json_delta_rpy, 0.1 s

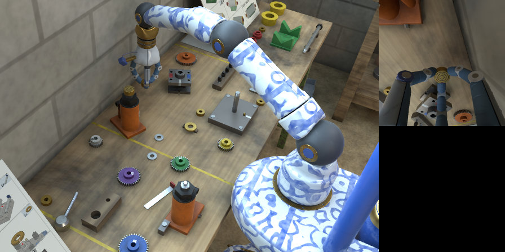R 660 -186 64, 1 1 -100, 58 -82 0, 25, tips 0 -20 145, 18 10 145, -18 10 145. Base. Camera 66 810 962, 28 -67 -69, -89 -45 7

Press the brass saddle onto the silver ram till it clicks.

{"arm": {"position": {"x": -7.8, "y": 8.5, "z": 21.6}, "grip": 0.16, "thumb": {"thumb_x": 0.0, "thumb_y": 3.1, "thumb_z": -3.0}, "index": {"index_x": -3.0, "index_y": -1.1, "index_z": -5.0}, "middle": {"middle_x": 3.1, "middle_y": -2.0, "middle_z": -5.0}}}
